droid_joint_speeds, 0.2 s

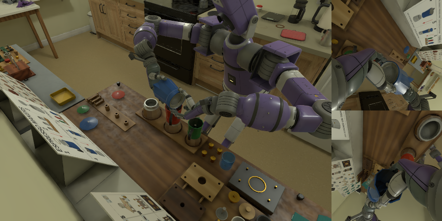R joints 123 60 -92 114 128 -47 130, 473 -36 300, 3 100 2, 7 2 -100, 96, tips 15 -11 123, 21 107 124, 4 98 126, -12 97 121. L joints 122 65 -93 120 120 -39 122, 469 49 300, 1 -100 0, -35 0 94, 77, tips 15 -1 125, 24 -93 126, 6 -94 125, -10 -43 55. Torso joints 415. Base. Camera 865 512 832, -42 -58 -70, -81 59 0

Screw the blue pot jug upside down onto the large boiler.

[0.00, 0.00, 0.00, 0.00, 0.00, 0.00, 0.00, 0.16, 0.005, 0.050, -0.010, -0.002, -0.032, -0.004, 0.000, -0.015, -0.005, 0.000, 0.000, 0.000, 0.00, 0.00, 0.00, 0.00, 0.00, 0.00, 0.00, 0.19, -0.004, 0.066, -0.005, 0.000, -0.035, -0.005, 0.002, -0.041, 0.000, 0.000, 0.000, 0.000, 0.000, 0.000, 0.000, 0.00]
